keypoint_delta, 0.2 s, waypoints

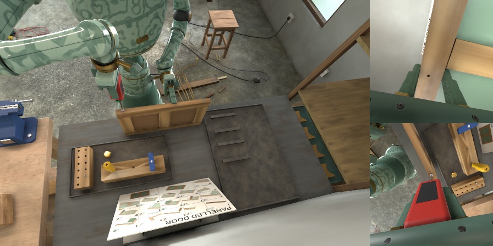R -169 556 375, -1 100 0, -1 0 -100, 42. L 31 729 434, 23 2 -97, -1 100 2, 39. Base. Camera 961, 10 90 43, 99 -11 0

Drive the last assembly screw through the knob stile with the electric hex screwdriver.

R499508500503501491501501508 L500500499500488500499508501 B500500500
